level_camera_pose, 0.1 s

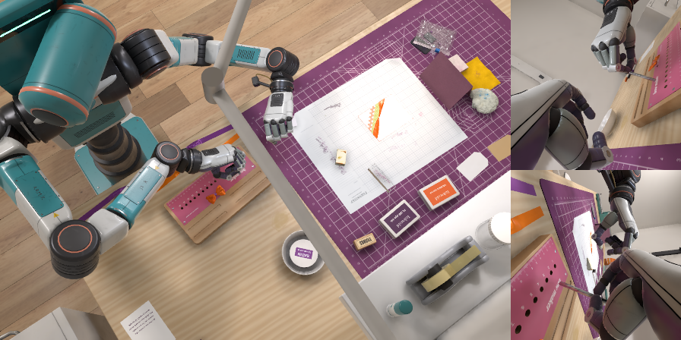R -41 1293 449, 58 73 -36, 72 -25 65, 0, tips 17 39 103, 19 54 103, 7 34 78, -9 30 71, -17 31 63. L 64 1284 535, 19 71 -68, 32 61 73, 7, tips 18 -29 104, 18 -67 105, 7 -36 86, -8 -31 79, -18 -32 70. Camera 1372, 0 94 33, 100 0 0
R490823362558573464572475565000t500500500i500500500m500500500r500500500l500500500 L516821384519571432532561573007t500500500i500500500m500500500r500500500l500500500

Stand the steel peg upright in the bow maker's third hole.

R489823364565567463563480575000t500503498i500498499m500500499r499500499 Li501500499m500500501
